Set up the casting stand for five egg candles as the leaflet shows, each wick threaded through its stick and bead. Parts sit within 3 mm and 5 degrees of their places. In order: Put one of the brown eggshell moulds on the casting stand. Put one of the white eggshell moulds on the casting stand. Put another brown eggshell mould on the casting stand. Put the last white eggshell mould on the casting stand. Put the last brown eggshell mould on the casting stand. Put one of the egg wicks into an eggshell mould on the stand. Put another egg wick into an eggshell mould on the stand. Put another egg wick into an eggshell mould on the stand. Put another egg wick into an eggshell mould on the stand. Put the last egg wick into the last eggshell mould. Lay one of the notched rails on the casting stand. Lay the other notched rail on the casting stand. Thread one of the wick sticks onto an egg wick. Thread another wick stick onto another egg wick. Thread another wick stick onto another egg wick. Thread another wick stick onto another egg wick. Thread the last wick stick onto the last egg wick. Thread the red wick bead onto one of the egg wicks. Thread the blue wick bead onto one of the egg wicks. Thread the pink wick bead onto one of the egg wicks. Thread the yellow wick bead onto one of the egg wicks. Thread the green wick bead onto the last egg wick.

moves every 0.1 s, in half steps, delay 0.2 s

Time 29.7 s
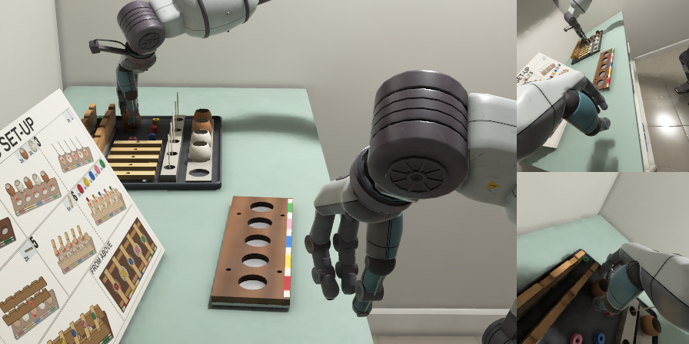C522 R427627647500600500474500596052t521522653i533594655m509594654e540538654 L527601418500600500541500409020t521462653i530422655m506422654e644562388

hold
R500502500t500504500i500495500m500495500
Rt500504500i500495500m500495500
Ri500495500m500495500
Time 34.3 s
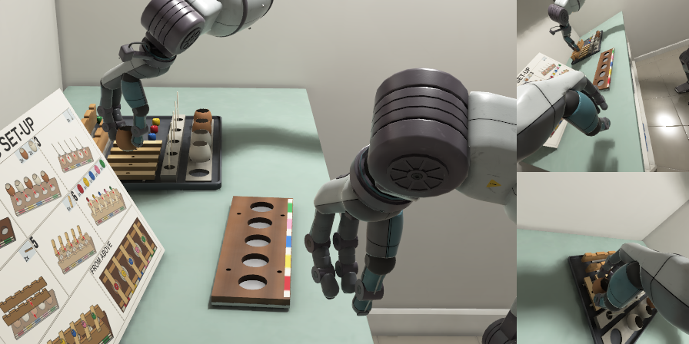C522 R441611561500600500424500566036t522528653i534585655m509585655e529534634 L527601418500600500541500409020t521462653i530422655m506422654e644562388

R555504404498480500500e491508466
R561508410500480500500e491510466
R561504410500480500500e493508464
R561502408498480500500e493508462
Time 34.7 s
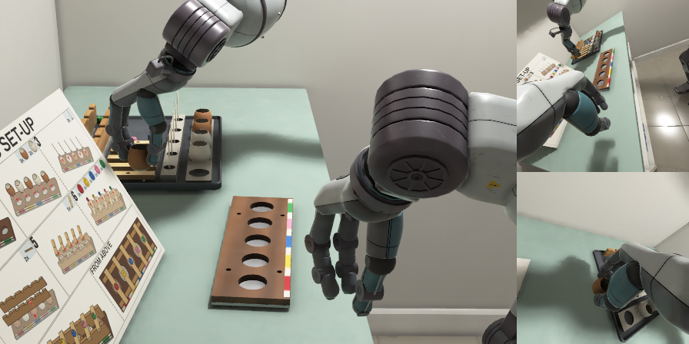C522 R452612540500600500416500553036t522528653i534585655m509585655e527535626 L527601418500600500541500409020t521462653i530422655m506422654e644562388

R565506408498480498500e491510458
R567508410500480498500e491512454
R563502410500480500500e494508450
R563502408500480500500e494506446
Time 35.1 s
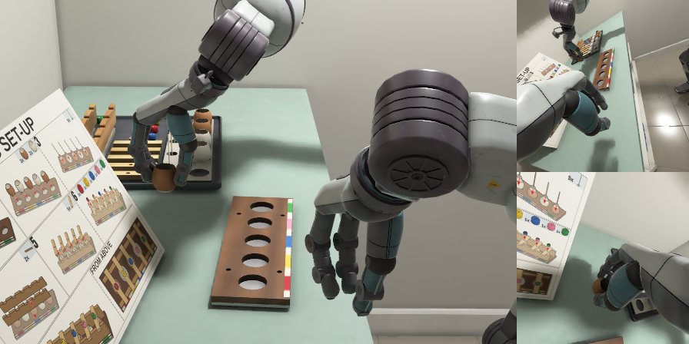C522 R466613520500600500408500540036t522528653i534585655m509585655e525537617 L527601418500600500541500409020t521462653i530422655m506422654e644562388

R565506410500480500500e496510442
R565506410500480500500e496512442
R561500410498480500500e498508438
R561506412498482498500e500508438
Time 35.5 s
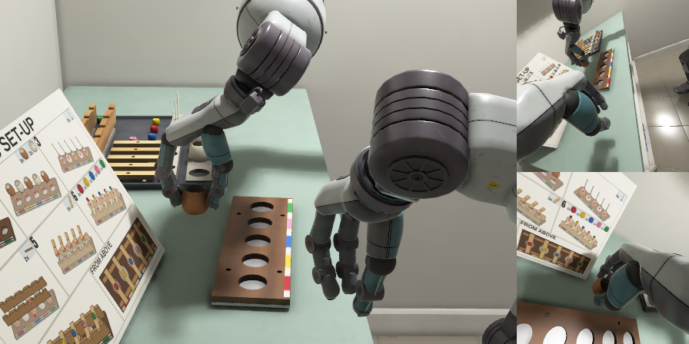C522 R482613497499600500403499524036t522528653i534585655m509585655e524539604 L527601418500600500541500409020t521462653i530422655m506422654e644562388

R559506416500482498500e502508438
R552508428500484500500e502510444
R542508441498488500500e503510456
R529508457498490500500e503508468
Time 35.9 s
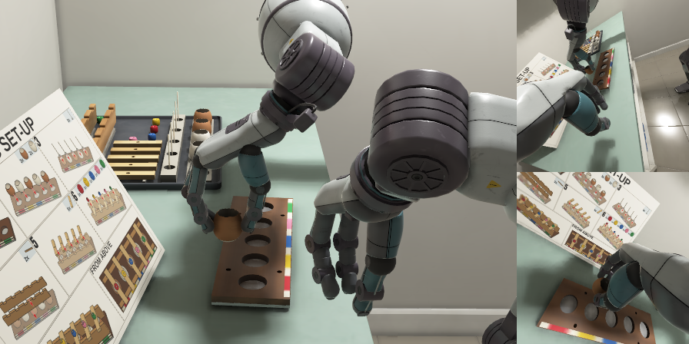C522 R493614481500600500401500512036t522528653i534585655m509585655e524541591 L527601418500600500541500409020t521462653i530422655m506422654e644562388

R519508471
R510510486500496500500
R504510496
hold
